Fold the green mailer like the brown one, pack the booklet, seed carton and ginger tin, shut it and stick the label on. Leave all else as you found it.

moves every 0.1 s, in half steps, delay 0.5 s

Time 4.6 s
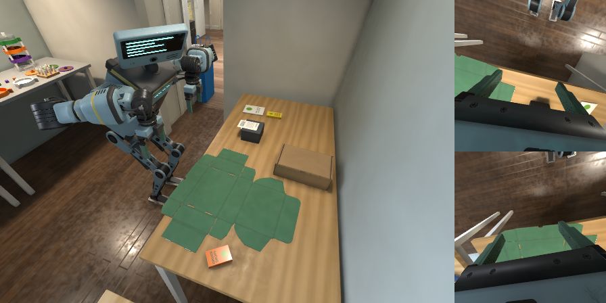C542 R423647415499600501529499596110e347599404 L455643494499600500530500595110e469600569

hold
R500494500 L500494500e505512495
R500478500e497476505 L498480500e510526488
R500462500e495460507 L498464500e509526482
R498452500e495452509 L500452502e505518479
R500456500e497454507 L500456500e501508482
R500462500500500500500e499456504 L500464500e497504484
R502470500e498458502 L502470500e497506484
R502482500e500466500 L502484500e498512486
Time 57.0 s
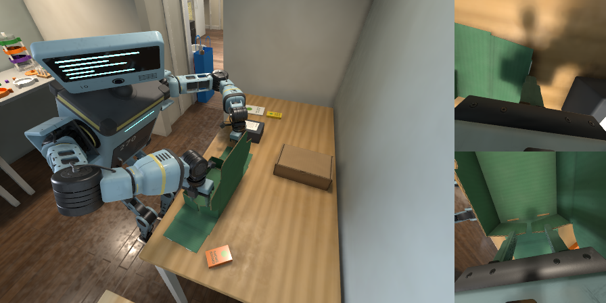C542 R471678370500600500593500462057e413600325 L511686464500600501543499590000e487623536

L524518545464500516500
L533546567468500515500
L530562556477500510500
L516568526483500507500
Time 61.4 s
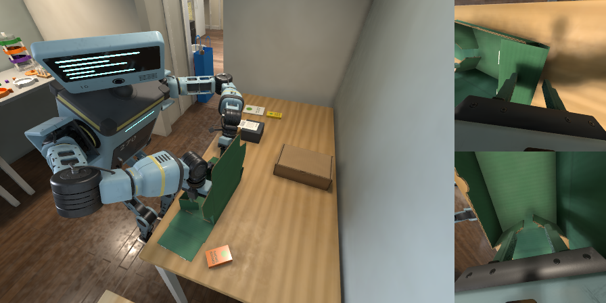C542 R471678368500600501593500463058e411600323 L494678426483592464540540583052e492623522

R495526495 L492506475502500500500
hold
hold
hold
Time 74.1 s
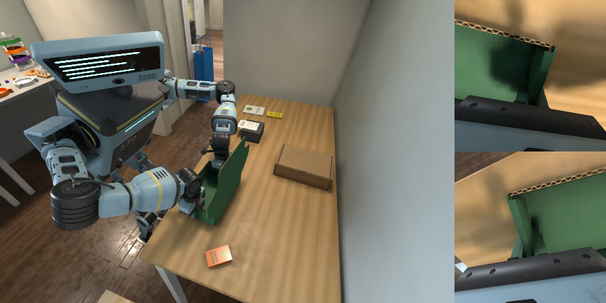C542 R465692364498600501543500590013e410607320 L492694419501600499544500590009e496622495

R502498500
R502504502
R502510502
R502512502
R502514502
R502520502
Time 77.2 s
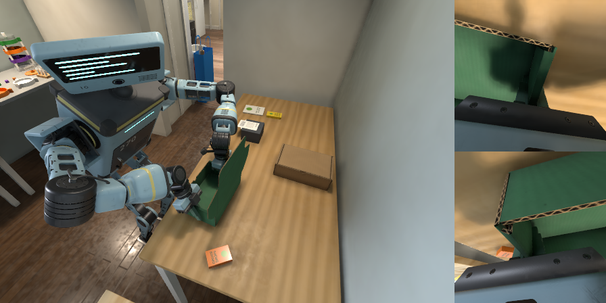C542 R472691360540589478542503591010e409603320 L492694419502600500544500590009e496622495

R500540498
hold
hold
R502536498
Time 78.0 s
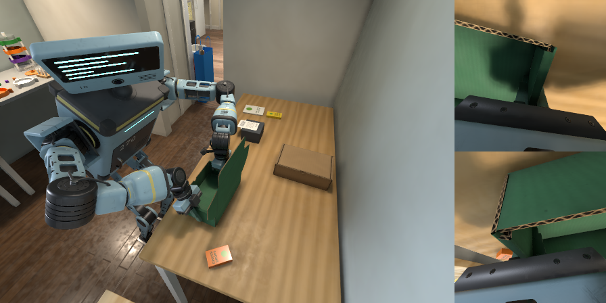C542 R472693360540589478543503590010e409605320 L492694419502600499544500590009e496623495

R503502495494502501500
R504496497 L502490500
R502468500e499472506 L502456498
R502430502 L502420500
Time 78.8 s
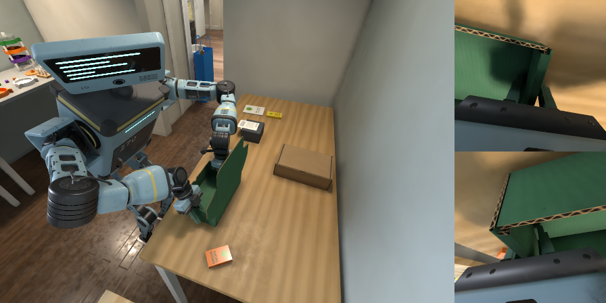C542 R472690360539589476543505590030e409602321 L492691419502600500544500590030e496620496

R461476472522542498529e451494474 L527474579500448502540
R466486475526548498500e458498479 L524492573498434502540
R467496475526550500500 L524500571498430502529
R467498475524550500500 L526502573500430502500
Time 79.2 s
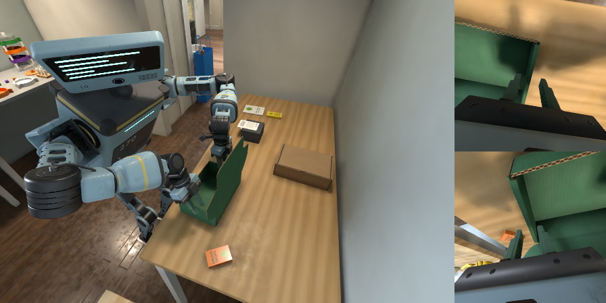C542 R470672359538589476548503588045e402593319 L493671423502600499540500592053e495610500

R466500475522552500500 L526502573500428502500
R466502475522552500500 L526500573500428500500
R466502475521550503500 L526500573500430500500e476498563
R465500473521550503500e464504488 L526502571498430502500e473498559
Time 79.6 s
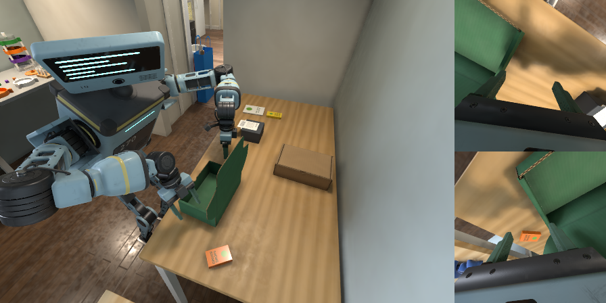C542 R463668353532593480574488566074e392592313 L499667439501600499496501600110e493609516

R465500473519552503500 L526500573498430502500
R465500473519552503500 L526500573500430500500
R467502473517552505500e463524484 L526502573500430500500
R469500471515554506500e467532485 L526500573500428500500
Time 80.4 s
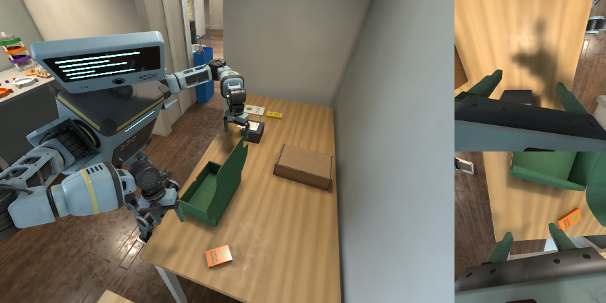C542 R448668342517598490598482489074e375598306 L510668470501600500411501545110e483611543

R472492468510554509500 L526500573500430500500
R472492468510554509500 L527502575500430500500
R469492473510552509500 L525500575500430500500
R463494474507550507500 L525500575500430502500
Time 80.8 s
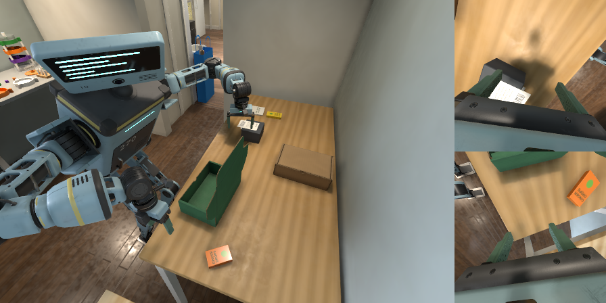C542 R441667335510599494585489449074e367602304 L516667486500600500400500493110e476612552

R442492467503538506500 L526500573500430502500
R425490466503522504500 L530500574500432500500
R447494476 L536500581500442500500
R481498493500502502500 L539500591500456500500
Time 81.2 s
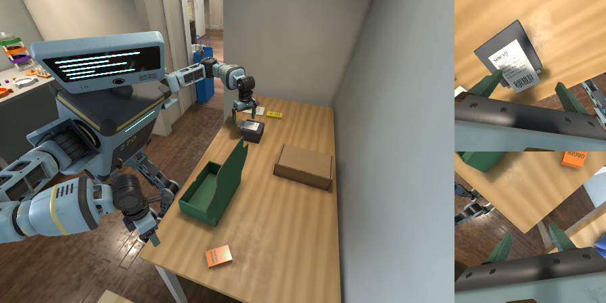C542 R435665329502600499559498419074e361604303 L522667502500600500418500443110e470614560

R500500500 L538504605502474500500
L526506607
L511504569
L502500524
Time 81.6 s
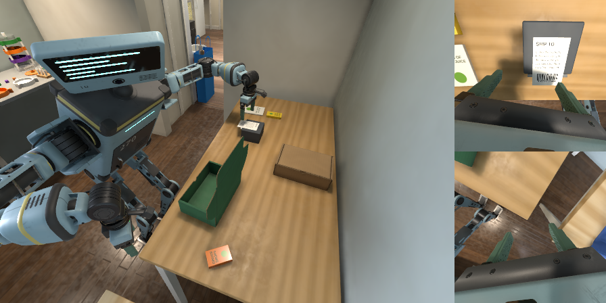C542 R422663323500600501542501409074e348609303 L530667521499600500459500409110e466616563

hold
hold
hold
hold
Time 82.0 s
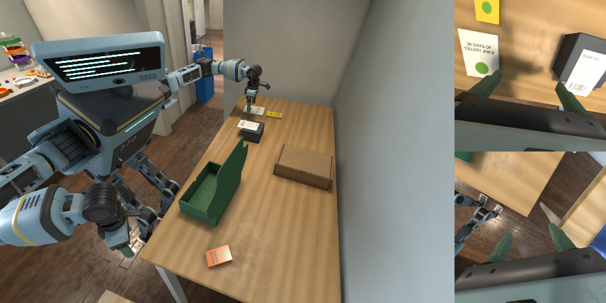C542 R422663323499600501542501409074e348609303 L534668539499600500466500406110e463617566

R500498500
R498498502 L498498498
R498498502
hold
hold
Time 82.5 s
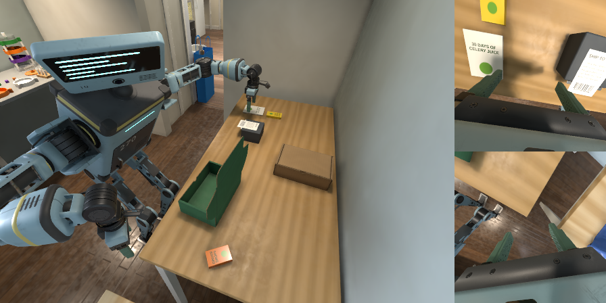C542 R422663323499600501542502409074e348609303 L534668539499600501465501406110e463617566

hold
B501502501
B502508502
B504516504
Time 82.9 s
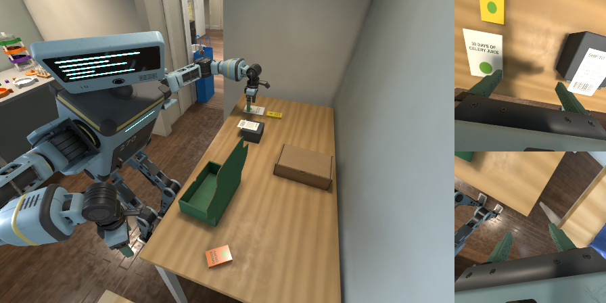C542 R422663323499600501542501409074e348609303 L534668538499600501465501406110e462617566

B506523506
B508528508
B509531509
R500500500 B509533510
B509533510
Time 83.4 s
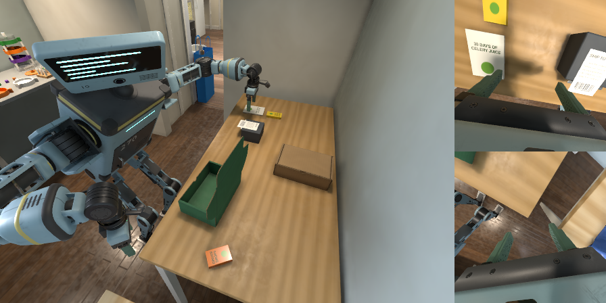C542 R426663327499600501542502409074e351609306 L536667543500600501466501406110e464617569

B509531509
B508528508
B506523507
B504517505
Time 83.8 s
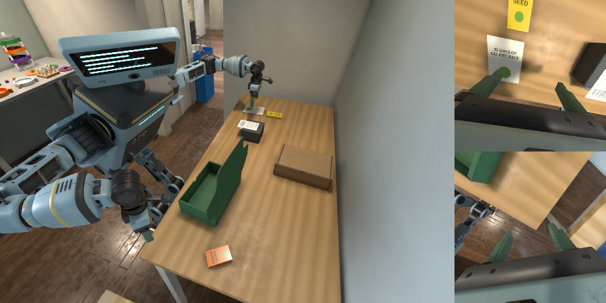C542 R439663339499600501545502411074e363609315 L543668559499600501469501405110e469617582

B503510503
L498498498
hold
hold
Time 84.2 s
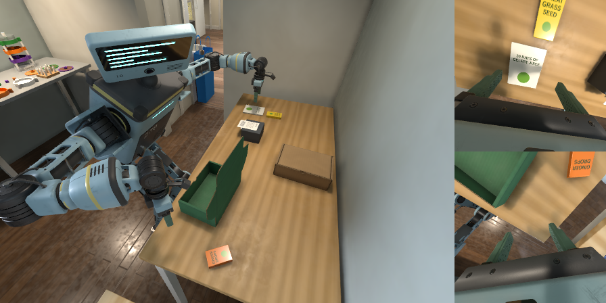C542 R449663350499600501547501412074e375609325 L548668572499600501471500404110e474617594

hold
hold
hold
hold
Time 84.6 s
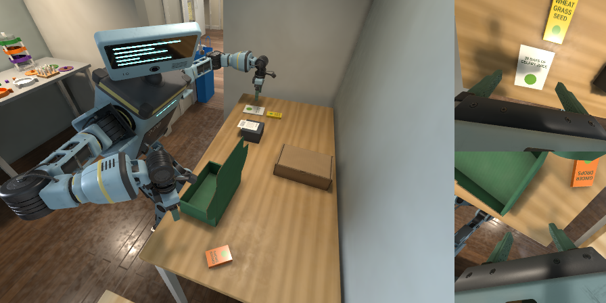C542 R450663351499600501547502412074e377609327 L549668574499600501471501404110e475617597

L500538500
L500576500
L498592500
L498584498
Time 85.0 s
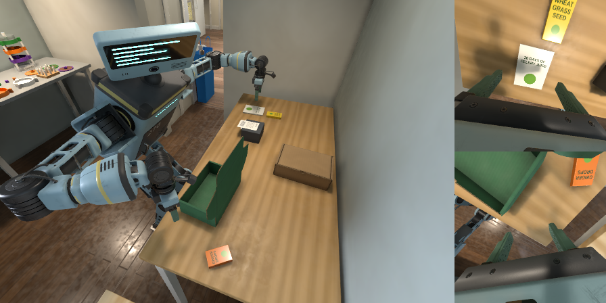C542 R450663352499600501547502412074e377609327 L549668574499600501471501404110e475617597

L498552498
L500518500
hold
hold
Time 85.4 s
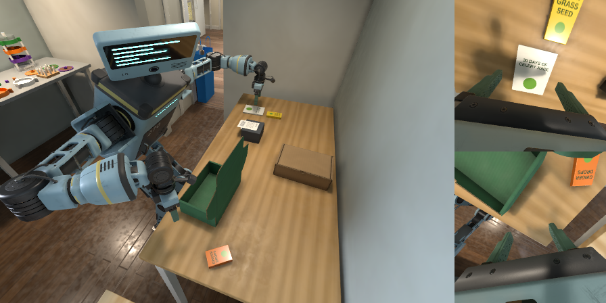C542 R450663352499600501547502412074e377609327 L548683574499600501471500404110e475619597

L489510494
L480522489
L483532493
L493534497
L500524500
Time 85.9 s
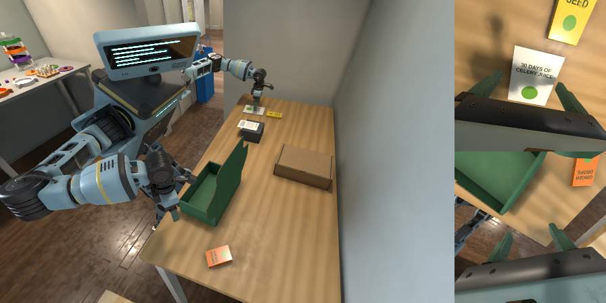C542 R450663352499600501547502412074e377609327 L548687574499600501471500404110e476620596

hold
hold
L500498500500500498497
L500500500
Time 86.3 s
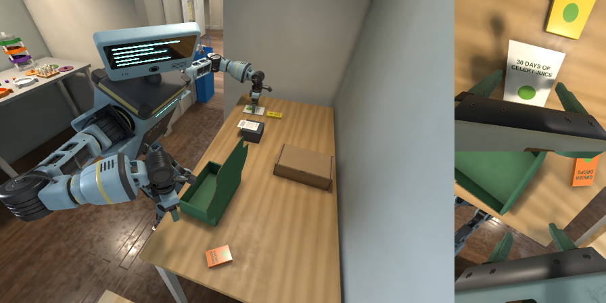C542 R450663352499600501547502412074e377609327 L545692572499600501471500404110e474621597

L500500500500500500497
hold
L500502500500500500497
hold
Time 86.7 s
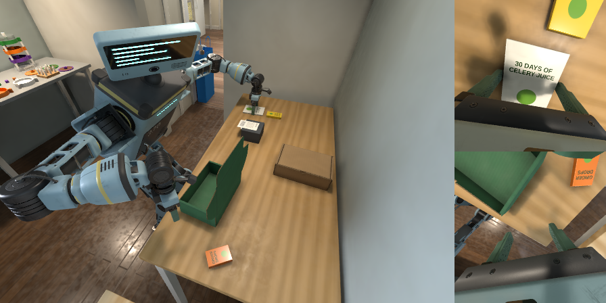C542 R450663352499600501547502412074e377609327 L545694572500600501471500404107e474621597

hold
L500502500500500500508
hold
hold
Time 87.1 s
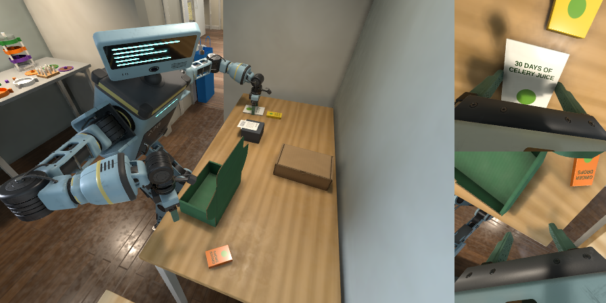C542 R450663352499600501547502412074e377609327 L545695572500600501471501404105e474621597

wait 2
L500460500
L501416496
L506390477500504500500
L510392452500512502500
L505416430500536502500
Re500500502 L492448416500560500500e524482484
L475476401500570500500
L464490390500572500500
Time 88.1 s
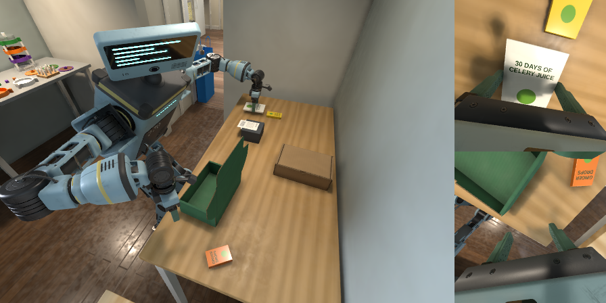C542 R450663352499600501547501412074e377609327 L546680570500600500470501404105e474620598

L451500388500572502500
L445502389498574500500
L444500392498574500500
L444500392500572500500
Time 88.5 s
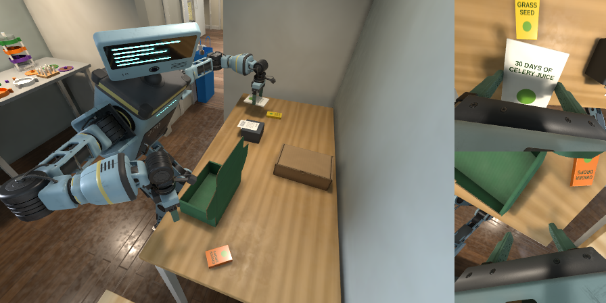C542 R450663352499600501547502412074e377609327 L545667556500600501442501418105e479616594

L446500391500572500500e545488456
L448500391500572502500e548484449
L451498390500572502500e553486439
L455500388498572500500e555490426
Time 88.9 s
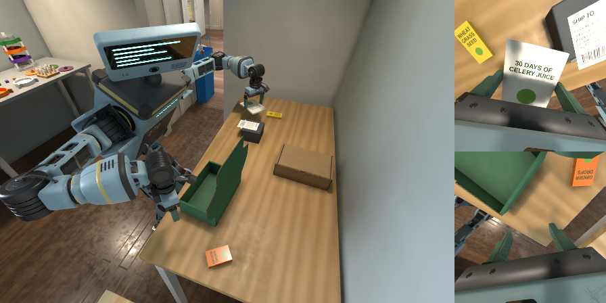C542 R450663352499600501547501412074e377609327 L533667529500600500406500467105e485616590

L459500387498572500500e554492420
L461500387500572500500e553492406
L461500389500572500500e547494405
L459498389498572500500e540494398
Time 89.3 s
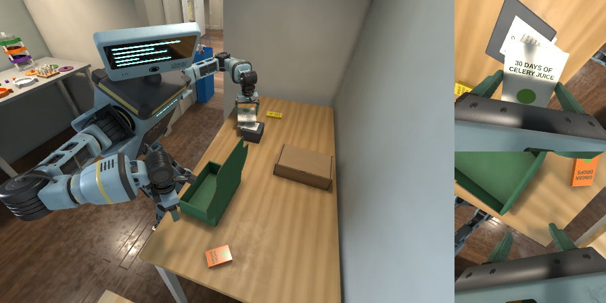C542 R450663352499600501547501412074e377608327 L521667506500600501402500521105e495613578

L459498389498572500500e533494393
L459498389500574500500
L459500389500572500500
L460500391498572500500
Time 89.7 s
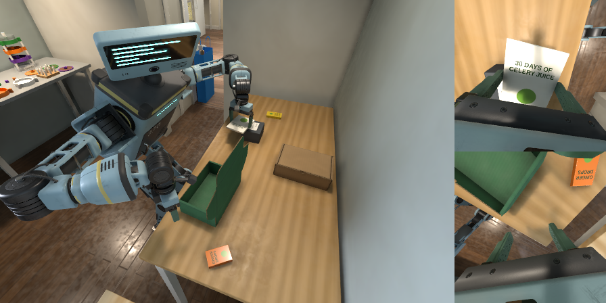C542 R450663352499600501547502412074e377608327 L513667485500600501423499564105e506612559

L462500391498572498500
L462498391500572498500
L461498389500570500500e483494383
L461500387500564500500
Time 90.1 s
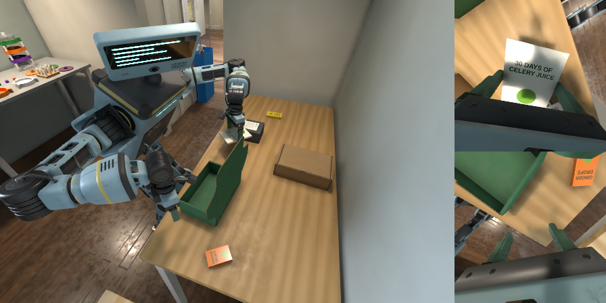C542 R450663352499600501547501412074e377608327 L504667461499600501468499595105e512611534

L461500385498538498500
L458502381498514500500
L460508383
L464518390
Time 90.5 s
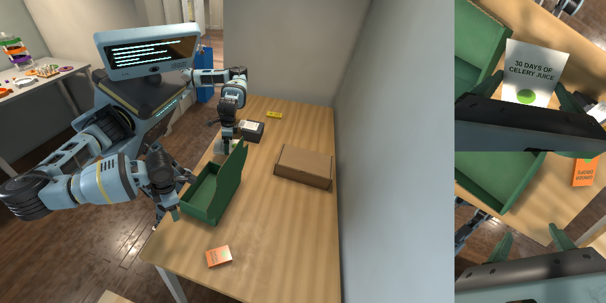C542 R450663352499600501547501412074e377608327 L496667437499600501521500598105e511612509

L482526430
L502532473
L510550496
L506570501
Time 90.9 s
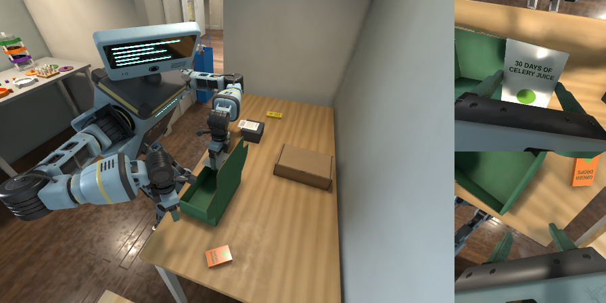C542 R450663352499600501547501412074e377608327 L486668409499600501545500590105e501613484

L502582500
L500578502
L500560502
L500540500500500498510
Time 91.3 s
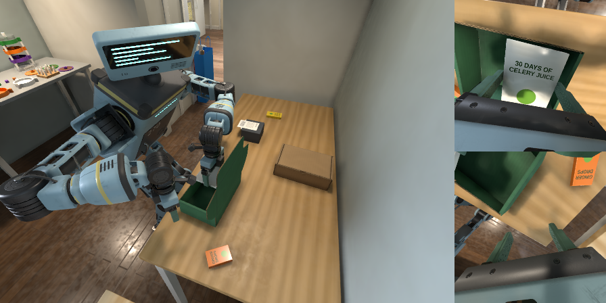C542 R450663352499600501547501412074e377608327 L484676399499600500544500590105e495617476

L500518500
L500506500
hold
hold
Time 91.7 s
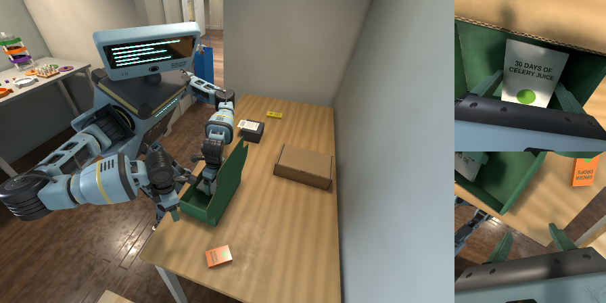C542 R450663352499600501547502412074e377608327 L483690399499600500544500590105e495626475

hold
L500458500
L500418500
L500400500
L503408508500498502497
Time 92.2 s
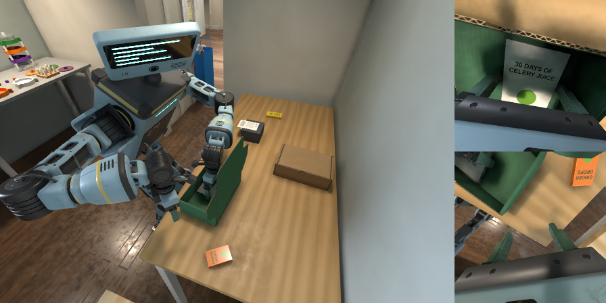C542 R450663352499600501547502412074e377608327 L484694399500600500544500590110e494627475

L519420541500490502500
L535440579500480500497
L547468600500458500500
L548490604500438502497e547482600
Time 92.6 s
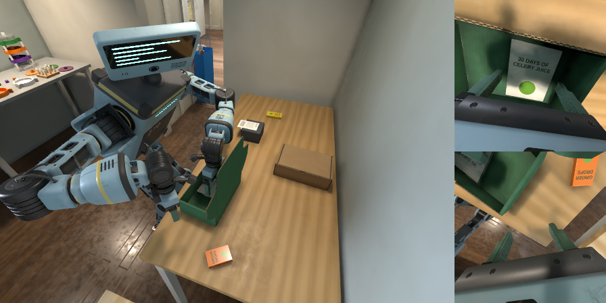C542 R450663352499600501547502412074e377608327 L484678399500600500544500590110e495620476

L548500606500430502500e540486605
Re500504500 L548502604500428500497e532494606
L550502605502428502500
L552502605502428502497
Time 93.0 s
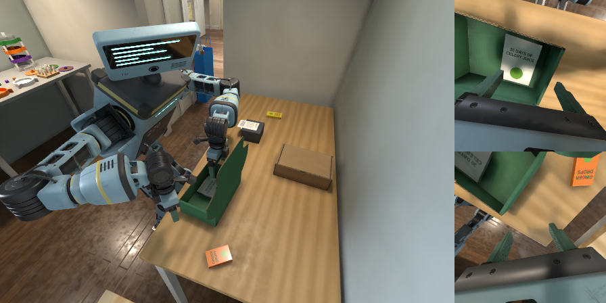C542 R450663352499600501547502412074e377608327 L490667413500600499528501596105e504613490

L555496602500428500500
L557502600500428502497
L563500597502428502500
L564500595502428500497e490494587
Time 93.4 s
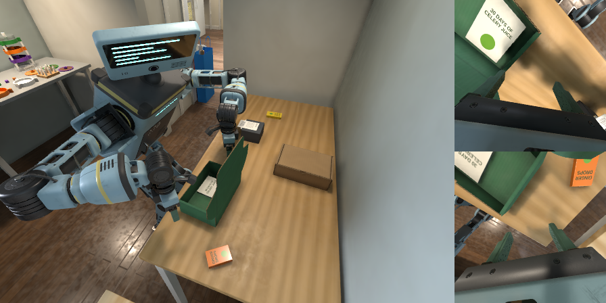C542 R450663352499600501547502412074e377609327 L502667439499600500469500595096e511611513

L568500594500428500500
L568500594500428500497
L571500596500428500500
L571500596500428500497
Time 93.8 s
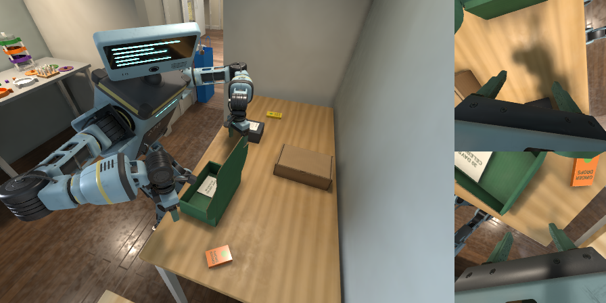C542 R450663352499600501547502412074e377609327 L515667460499600500424500565090e512611535

L569500596500428500500e479500556
L569500596502428500497e478498550
L569500596500430500500e481500542
L569500596500430500497
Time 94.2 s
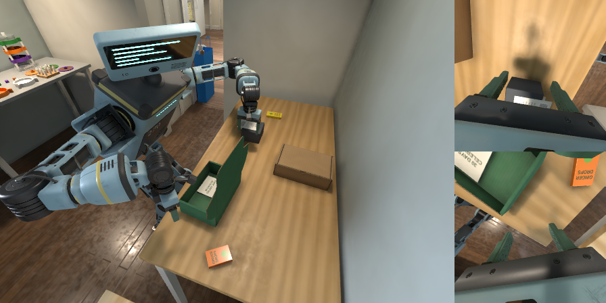C542 R450663352499600501547502412074e377609327 L530667481500600500401500516084e508612553

L569500598500428500500
L569500596500428500500
L569500596502430500500
L569500596502430500500
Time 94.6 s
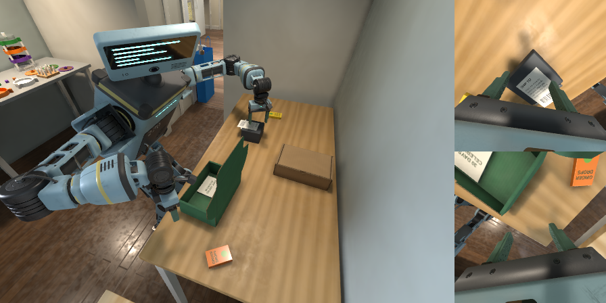C542 R450663352499600501547502412074e377608327 L545667501500600500407499463078e503612565

L569500598500434500500
L569504600500442500500e505498491
L567514598502464498500e511498482
L564528591502488498500
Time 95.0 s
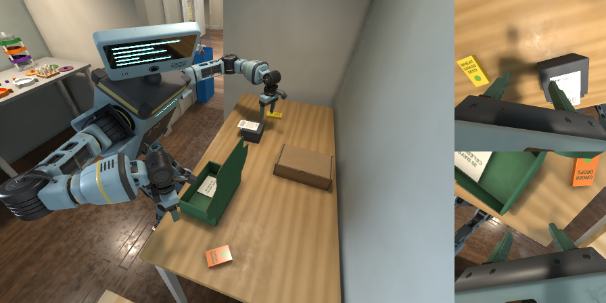C542 R450663352499600501547502412074e377608327 L559667520499600500434500425078e501613570

L553564574
L539590550
L520566525
L507524507
